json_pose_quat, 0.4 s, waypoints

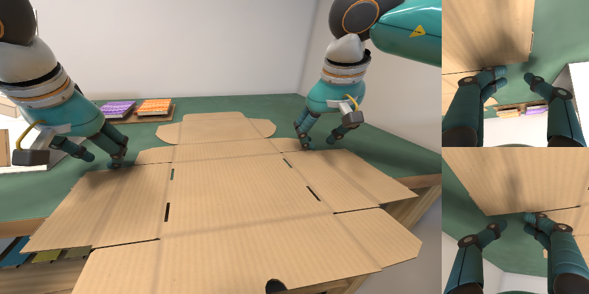R 494 -290 874, 26 -24 -94, 25 95 -17, 27, tips 0 -23 145, 12 21 146, -12 22 146. L 500 164 874, 44 6 -89, 11 99 13, 27, tips 0 23 146, 12 -21 146, -12 -22 147. Base. Head -9 30. Camera 196 -15 1051, 86 -14 -50, -16 -99 0
{"right": {"position": [0.494, -0.290, 0.874], "rotation": [0.145, 0.114, 0.977, -0.105], "gripper": 0.027, "thumb": [0.000, -0.023, 0.145], "index": [0.012, 0.021, 0.146], "middle": [-0.012, 0.022, 0.146]}, "left": {"position": [0.500, 0.164, 0.874], "rotation": [0.224, 0.069, 0.971, 0.049], "gripper": 0.027, "thumb": [0.000, 0.023, 0.146], "index": [0.012, -0.021, 0.146], "middle": [-0.012, -0.022, 0.147]}, "base": [0.000, 0.000, 0.000], "head": [-0.165, 0.522]}

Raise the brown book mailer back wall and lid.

{"right": {"position": [0.496, -0.289, 0.904], "rotation": [0.136, 0.120, 0.979, -0.096], "gripper": 0.018, "thumb": [0.000, -0.017, 0.145], "index": [0.012, 0.017, 0.147], "middle": [-0.012, 0.016, 0.146]}, "left": {"position": [0.494, 0.156, 0.893], "rotation": [0.226, 0.072, 0.971, 0.036], "gripper": 0.028, "index": [0.012, -0.022, 0.147]}, "head": [-0.163, 0.521]}
